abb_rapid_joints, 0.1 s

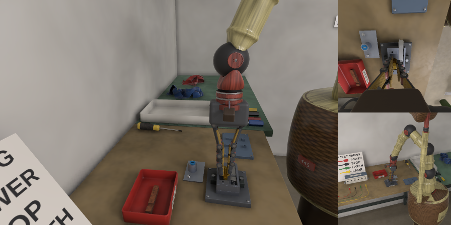R joints 1 10 42 103 16 23 101, 499 19 66, 5 10 -99, -90 44 0, 9. Torso joints 264. Camera 753 448 412, -22 -91 -36, -97 25 -4
MoveAbsJ [1.4,9.7,42.3,103.1,15.6,22.9,100.8], vmax, fine, tool0;
g_MoveTo 8.7;
Set_torso [263.7];

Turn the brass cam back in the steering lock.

MoveAbsJ [1.1,10.1,41.8,103.0,14.2,23.3,102.4], vmax, fine, tool0;
g_MoveTo 0.0;
